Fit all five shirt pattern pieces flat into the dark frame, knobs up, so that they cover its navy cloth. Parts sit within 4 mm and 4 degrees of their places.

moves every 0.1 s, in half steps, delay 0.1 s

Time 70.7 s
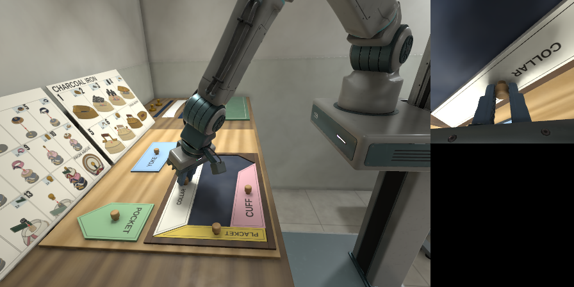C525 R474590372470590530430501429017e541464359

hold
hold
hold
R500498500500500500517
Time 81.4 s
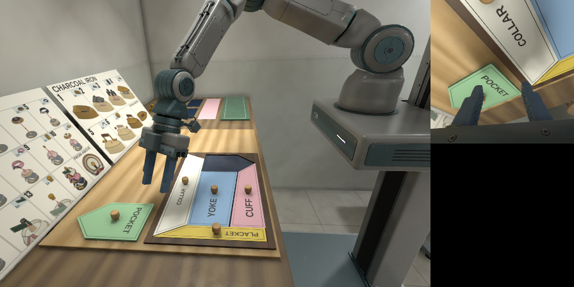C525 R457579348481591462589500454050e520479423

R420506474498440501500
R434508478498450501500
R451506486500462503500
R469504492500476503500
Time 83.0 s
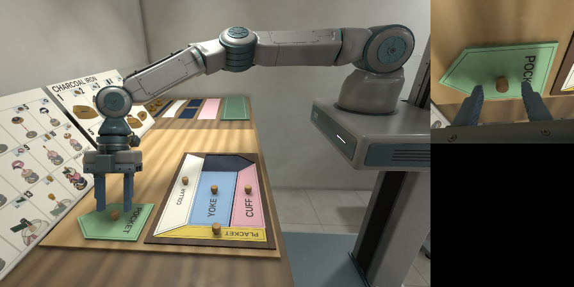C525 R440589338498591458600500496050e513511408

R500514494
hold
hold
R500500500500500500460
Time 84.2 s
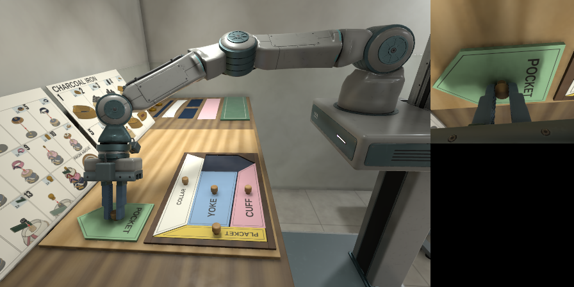C525 R440590338498590457600500496017e513512407

R500476500500502500500
R504462505500506500500
R508456509499512498500
R516460518499524498500e507450552
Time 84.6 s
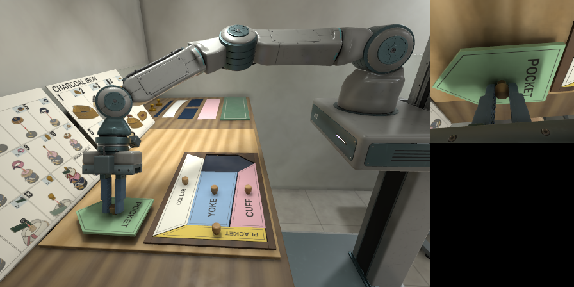C525 R441583339496590458600500491017e513506411

R524470525500536500500e511434556
R534482534500550500500e517416554
R541492542499560498500
R545498546499566498500
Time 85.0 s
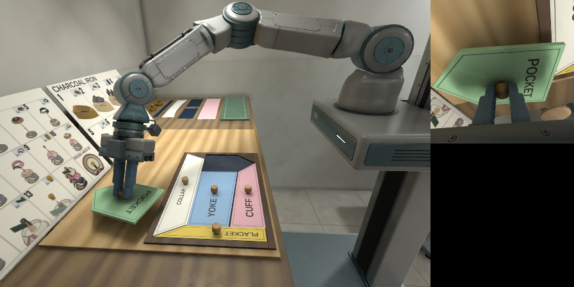C525 R447579345482590461591500458017e517489421

R546500548500568500500
R549502545502568499500
R549502548500568497500
R547500549500570497500
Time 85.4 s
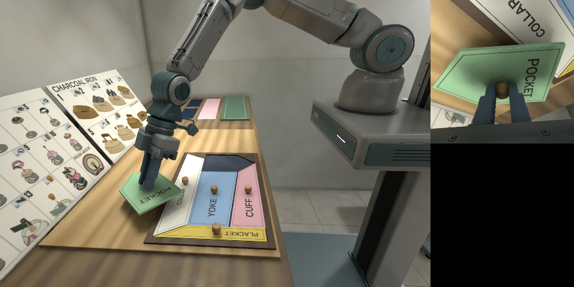C525 R457580355466590474561499420017e525465410

R546498550502570499500
R544498549502570499500
R546498550500570500500
R547498552501570502500
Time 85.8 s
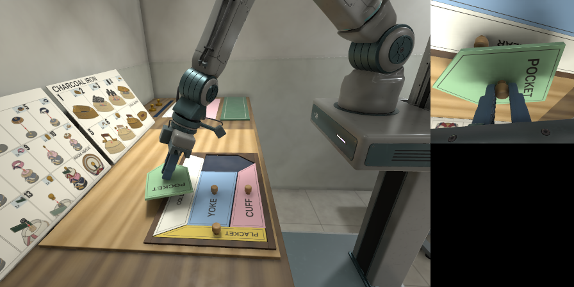C525 R468579367457590495508498400017e538453382

R546498550503570500500
R547502549502570499500
R548504551502570499500
R548502551502568499500
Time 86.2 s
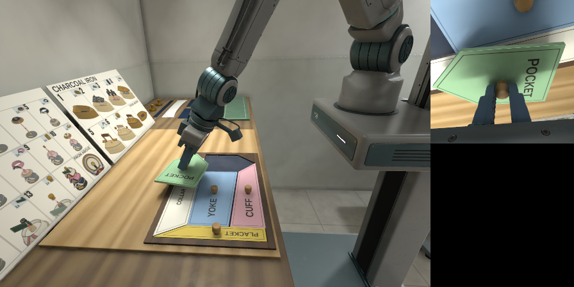C525 R477579376460590514464499407017e548452364

R549502548502568499500
R550502549502570499500
R552504548502570499500
R552506548500568500500
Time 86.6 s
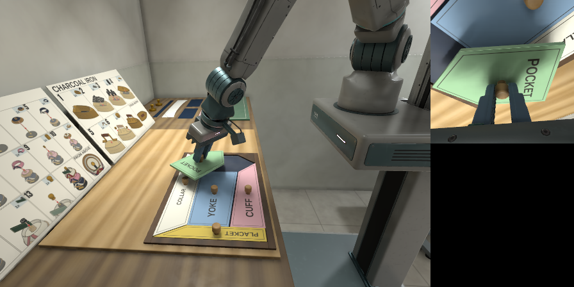C525 R489580388474590534420500440017e552454356

R550510549500568500500e495512491
R549516548500566500500
R546520545500564500500
R541522539499556498500
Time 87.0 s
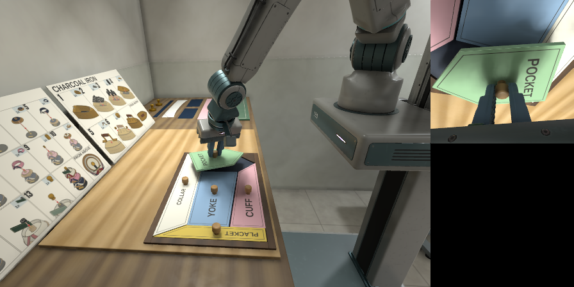C525 R498583396490590542402499479017e551457354

R533522532500544497500
R524518522502530499500
R513512512500518500500
R507506505500508500500
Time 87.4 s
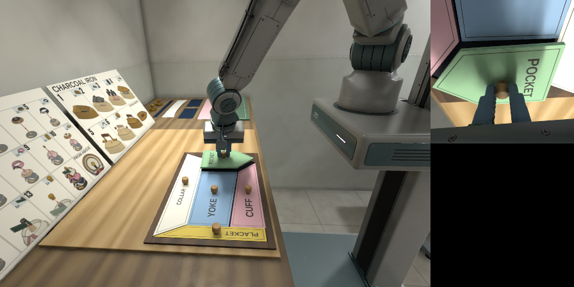C525 R503586401502590543400500504017e547461355

R503502503500502500500
hold
hold
R500500500495500504500
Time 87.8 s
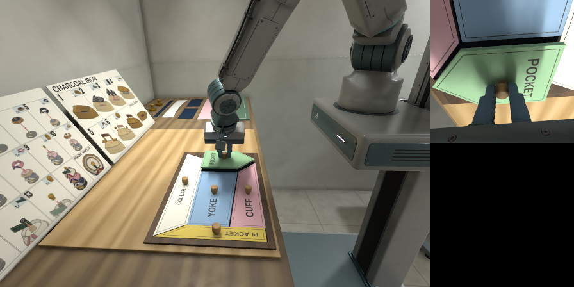C525 R504587401502590543400500504017e547461355

R499500498494500508500
R500500500494500508500
R502500499494500505500
R500506500
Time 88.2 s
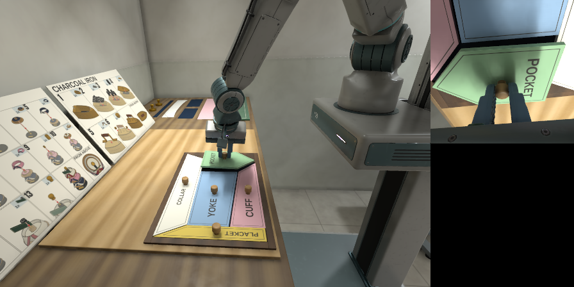C525 R504587401497592539400495504017e547458357

R501510502
R504510502
R505504503
R504504502505500496500
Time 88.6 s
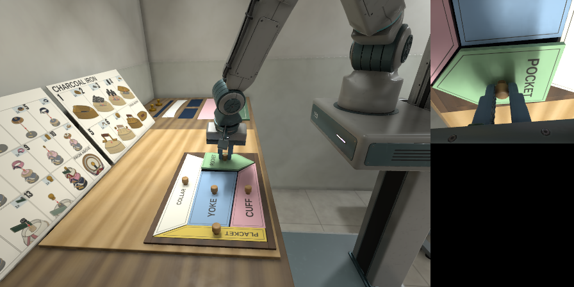C525 R504589401497592538400495504017e546459357

R500506500506500492500
R500508500508500491500
R500506500506500495500
R500504500
